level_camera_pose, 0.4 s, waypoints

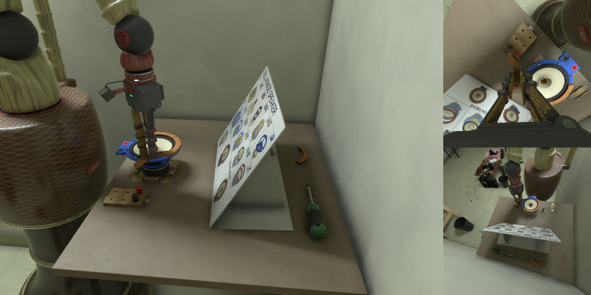R -182 410 713, 1 100 -1, -61 1 80, 14. Camera 539, 0 49 87, 100 1 0
R454603428501600499439501580014

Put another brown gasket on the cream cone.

R442599443500600499407500538009
